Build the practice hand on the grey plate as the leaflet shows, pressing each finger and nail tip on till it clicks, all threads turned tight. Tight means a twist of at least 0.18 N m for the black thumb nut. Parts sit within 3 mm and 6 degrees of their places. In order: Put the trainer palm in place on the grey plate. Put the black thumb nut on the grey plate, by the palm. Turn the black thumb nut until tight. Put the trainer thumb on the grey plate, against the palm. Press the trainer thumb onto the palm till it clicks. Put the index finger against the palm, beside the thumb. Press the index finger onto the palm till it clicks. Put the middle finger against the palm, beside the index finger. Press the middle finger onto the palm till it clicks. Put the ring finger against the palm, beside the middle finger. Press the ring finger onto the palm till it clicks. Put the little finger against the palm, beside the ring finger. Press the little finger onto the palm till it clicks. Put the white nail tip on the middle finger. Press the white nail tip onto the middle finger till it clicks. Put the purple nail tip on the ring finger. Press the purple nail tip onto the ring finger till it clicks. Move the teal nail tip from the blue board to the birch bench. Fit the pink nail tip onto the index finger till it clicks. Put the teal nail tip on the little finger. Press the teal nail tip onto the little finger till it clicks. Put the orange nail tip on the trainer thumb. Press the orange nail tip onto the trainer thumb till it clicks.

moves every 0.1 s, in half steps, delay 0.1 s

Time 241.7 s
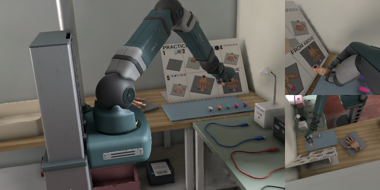C519 R584622637492574567599496516003t515533624i516557626m507544563e517530543

B497500500
R500500500 B489500500
B476500500
B463500501
B452500501
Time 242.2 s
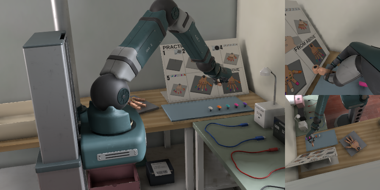C519 R576623636492574567599496516003t515533624i516557626m507544563e509530542

B443500500
B436500500
B432500500
Rt502514496i502487496m500501499 B431500501
B433500501
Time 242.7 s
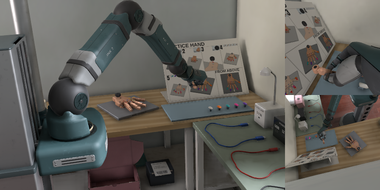C519 R544622630492574567599496517003t515533624i516558626m507544563e477530536

B438500501
B445500500
B454500500
B465500500
B478500500
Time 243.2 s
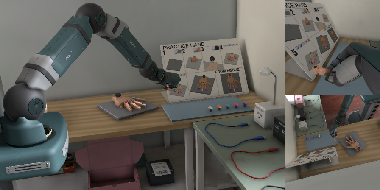C519 R518622625492574567599496517003t515533624i516558626m507545562e451530531

B490500500
B492500500
B483500500
B468500500
B456500500
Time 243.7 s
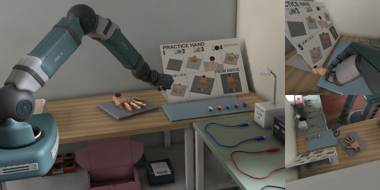C519 R509623624491574567599496517003t515533624i516558626m507545562e442530530

B446500499
B439500499
B434500499
B432500500
B432500500
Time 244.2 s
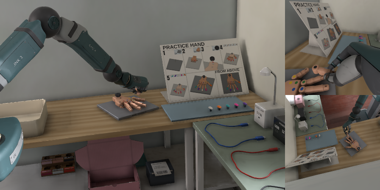C519 R479622618492574567599496517003t515533624i516558626m507545562e412530524

B435500500
B441500499
B449500499
B460500500
B472500500
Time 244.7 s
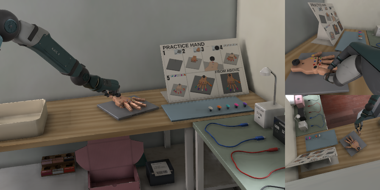C519 R451622613492574567599496516003t515533624i516558626m507545562e384530519

B485500500
hold
hold
hold
hold
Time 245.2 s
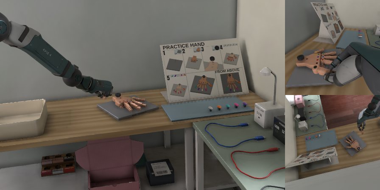C519 R447623612492574567599496516003t515533624i516558626m507545562e381530518

hold
hold
R517500507502502502500
R538502517504506504500
R561510529507510507500
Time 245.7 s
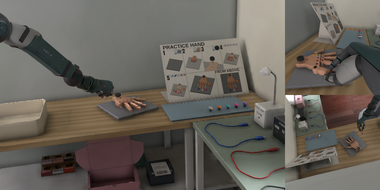C519 R451623614492573568599497514003t515533624i516558626m507545562e382532519

R573522536507512507500t503513496i502486495
R567542532505510506500
R552558524
R533554511502504500500
R520540504
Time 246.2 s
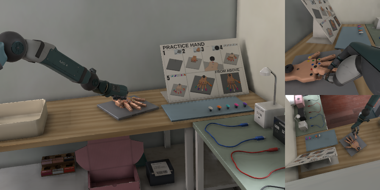C519 R465633621494571570600501508003t516533624i516558626m507545562e390550524

R510520501
hold
hold
hold
R498506502
R496512504
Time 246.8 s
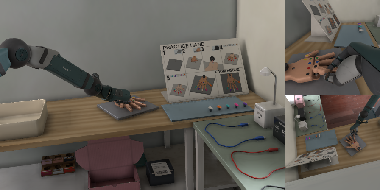C519 R466636622494570571600501507003t516533624i516558626m507545562e391553525

R496516504498498500500
R498514504
R500512502500500500500
R500508500
R500506500
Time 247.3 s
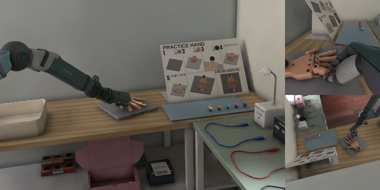C519 R465639623494571570600501508003t516533624i516558626m507545562e391556526

R500506500
R500506500
R500506500
R500504500
R500506498
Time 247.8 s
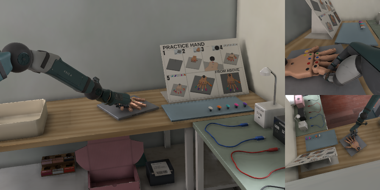C519 R465641623494571570600501508003t516533624i516558626m507545562e391557526

R500504498
R500504498t500513496
R500502500
hold
hold
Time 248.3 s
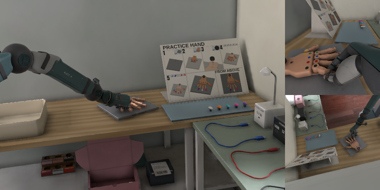C519 R465642623494571570600501508003t516533624i516558626m507545562e391558526

hold
Rt500507498i501493498
Rt499500500i500499500
Rt500498500i500502500
Rt500497500i500503500
hold
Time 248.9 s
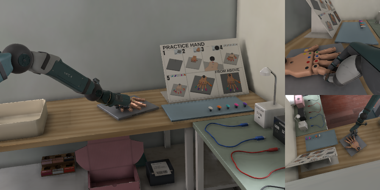C519 R465642623494571570600501508006t515531624i516560626m507545562e391558526

hold
Rt500502500i499502499m500500502
Rm500499507
R500496500i500501499m500499505
R500490500m499499507
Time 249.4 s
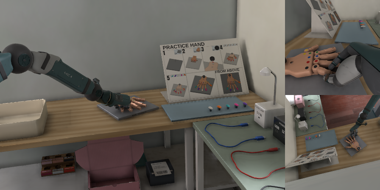C519 R465642623494571570600501508007t515531624i515562625m507544567e391558526

R500482500i500499500m499500505
R500478498m499500505
R500478498m500500502
R500480500m500500502
R500484502
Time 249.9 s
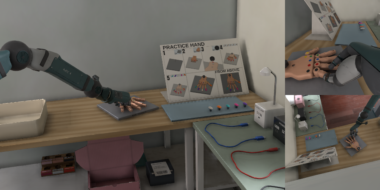C519 R465637622494571570600501508006t515532624i515562625m506543573e391554525

R500492500
hold
hold
hold
R499500508t500505500i501496500
R499500516
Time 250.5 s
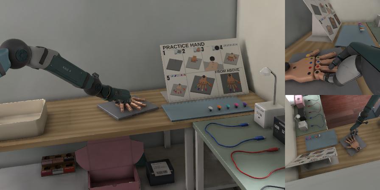C519 R466636623494571570600501508006t515532624i515562625m506544574e390554526

R498500524502498502500t500505500i501495500
R498498528t500504500i500495500
R498500526t500504500i500495500
R500500524502500502500t499504500i500495500
R500500518t500505500i501496500
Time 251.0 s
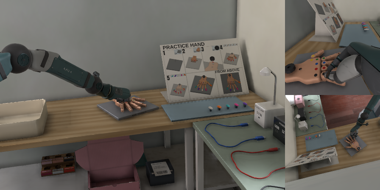C519 R465636629492570571600502509000t516539624i516554626m506544574e390559528

R499498514t500503499i501496499
Rt501510496i502489496m500500498
R500500502500500500500t501510496i502489496m500500497
Rt500505499i500495499m500500497
Rm500500497
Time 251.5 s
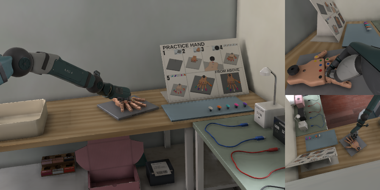C519 R465636631492569572600503509000t515541624i517552626m506544571e390561529

Rt500504499i500496499m500500497
R498504500m500500497
R498510500
R498512498
R500510498
R500508500t500504498
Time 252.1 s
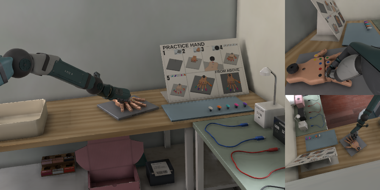C519 R465637631492569572600503509000t515541625i517552626m506544568e390562529

R502512500
R500514500t500510496i502490496
R500518500t500517493i503484493m500500499
R500522500t500519493i503482492m500500497
R502524500
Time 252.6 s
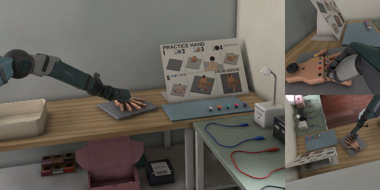C519 R465638631492569572600502509000t517541624i517550625m506544567e390563529

R500528500m500500497
R500528500m500501498
R500524500t500519492i503482492
R502520500m500501499
R502516500t500519493
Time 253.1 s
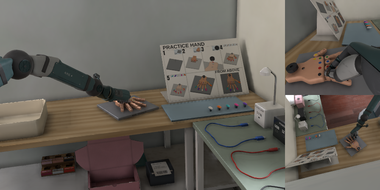C519 R465638631492568573600502509000t517542624i517551625m506545564e390563529

R502510500
R502506500
R502502500
R502496500
R500492500
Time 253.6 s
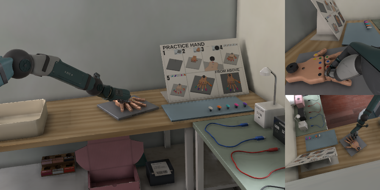C519 R465638631491569572600503509000t517542624i517551625m506545563e390562529

R500488500
R500486500
R500488500
R500490498
R500492498
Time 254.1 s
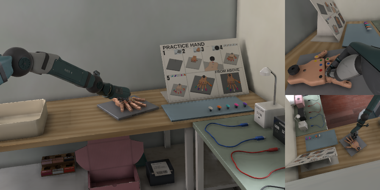C519 R465635631491569572600503509000t516542624i517551625m506545563e390560528

Ri504482492
Rt500510496i502489496m500501497
Rt500502498i501497499m500501498
R498498500i501498499m500500501
R488484501t500502498m500499504
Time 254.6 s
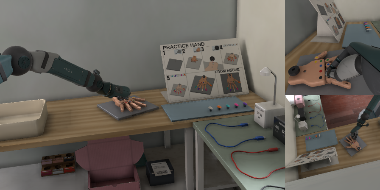C519 R465634631492569572600503509000t515541624i517552626m506546561e390560528

R476468502500498502500m500498505
R454450504502496500500m500499504
R432444506500492498500
R409450510497484490500
R391466514495476484500m500500501
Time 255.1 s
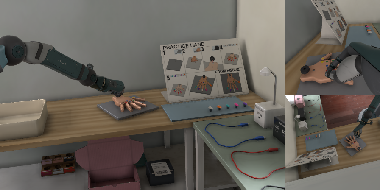C519 R454624632489569572599502514000t515541623i517552625m506544567e383545527

R381478514494472480500
R377482515494470478500
R377484515494470478500
R375484515494470478500
R375484517496470478500
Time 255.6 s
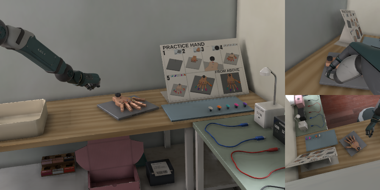C519 R424619635485575565591485538000t515541623i517552625m506544568e371532526

R375484517498470478500
R375486515498470478500
R377486515498470478500
R389486512498474482500
R403488510501478484500
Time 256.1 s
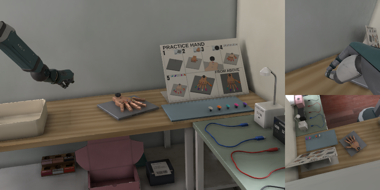C519 R394615638485579559574469560000t515541623i517552625m506544568e359525526

R426492508501484490500
R450494506499488492500
R474496504500494496500
hold
hold
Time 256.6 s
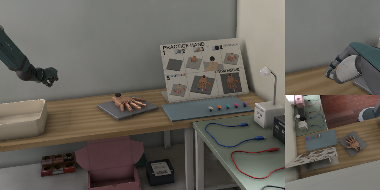C519 R381614639484580558564464567000t515541623i517552625m506544568e355523526

hold
R498500500
hold
hold
R498500500
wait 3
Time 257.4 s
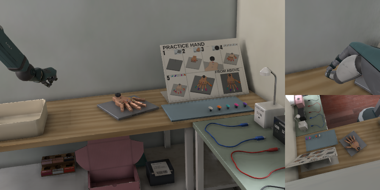C519 R380614639484580558564464568000t515540623i517552625m506544568e354523526

Rt500501500i500499500m500500501
Rt499490502i499513503m500498511
Rt499473504i499534503m499508536
Rt500456501i502544499m498536552
Rt501460498i504539496m498561543
Rt501474496i503520496m499554521
Rt500485496i503514496
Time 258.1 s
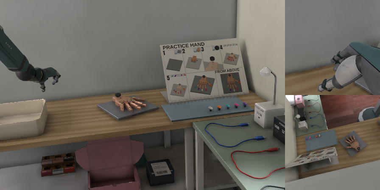C519 R380614639484580558564464567080t515497625i519598627m504587625e354523526

Ri502507498m500511499
Rt500496499
hold
hold
hold
Rt500501500i500499500 B501500499
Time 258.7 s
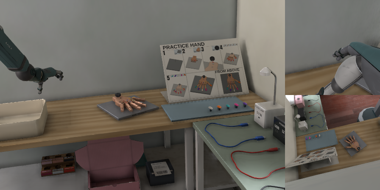C519 R380614639484580558564464567096t515487623i521606624m504606625e354523526

B508500492
B519500481
R506502499i500501500 B532499469
B543498458
R504500500 B553498448
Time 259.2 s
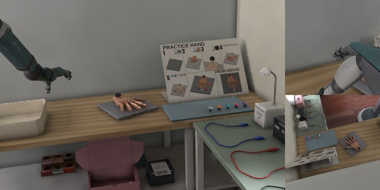C519 R400614636488580559569464563096t515488623i521606624m504606625e371523525

B560497442
B566496436
R502500498 B569496433
B569496434
B567496435
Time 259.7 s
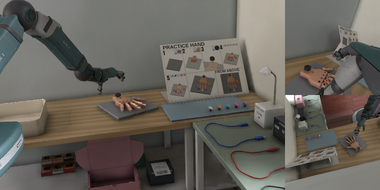C519 R468614617501580560581464547096t515488623i521606624m504606625e417523514

B562496439
B556497447
B547498456
R496498500 B537498466
B524499476
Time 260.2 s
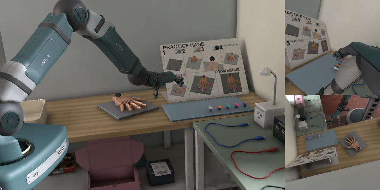C519 R524614588512580559588464530096t515488623i521606624m504606625e451523499

R496498500 B512499490
R494498503 B508499500
B514499506
B526500511
B539500518
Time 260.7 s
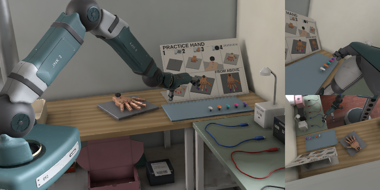C519 R534614583514580558589464528096t515488623i521606624m504606625e459523496

B550501524
R500500502 B558501527
B564501529
B568502530
R500500500500500500500 B570502532
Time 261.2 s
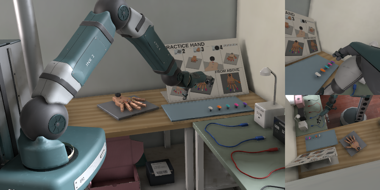C519 R550614586509580559586464536096t515488623i521606624m504606625e484523493

B568502530
B564502527
R498500500 B558502526
R498500500 B550501522
B539501516
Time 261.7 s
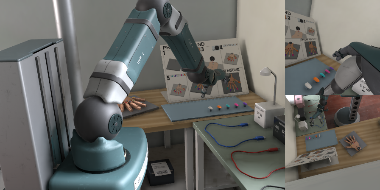C519 R568614592503580560582464544096t515488623i521606624m504606625e510523492

R500498498 B527501511
B514500506
hold
hold
hold
